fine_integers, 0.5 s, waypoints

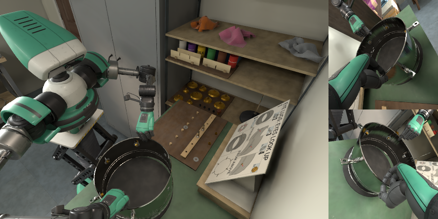R 433 -340 151, 14 0 -99, -3 100 0, 0, tips 17 39 107, 19 53 109, 6 45 63, -10 42 56, -22 42 51. L 418 -35 173, 18 1 -98, -3 100 1, 0, tips 16 -43 124, 16 -54 125, 6 -45 63, -10 -43 56, -22 -42 51. Base. Camera 652 -504 833, -22 70 -68, 95 30 0
43331,-34012,15092,-530,30041,-32,0,1739,3929,10662,1913,5277,10873,648,4457,6279,-1041,4231,5606,-2192,4188,5108,41835,-3455,17264,-377,29608,165,0,1560,-4276,12389,1632,-5412,12510,649,-4483,6266,-1036,-4306,5555,-2225,-4208,5057,0,0,0

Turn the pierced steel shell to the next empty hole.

47887,-32785,15307,-5529,29507,195,0,2017,5659,9387,2305,3523,9492,647,4465,6280,-1064,4235,5589,-2134,4125,5120,36641,-4389,17505,-5351,29188,522,0,1942,-7553,10567,2327,-2250,10628,647,-4478,6245,-1058,-4333,5548,-2159,-4124,5121,4,6,4
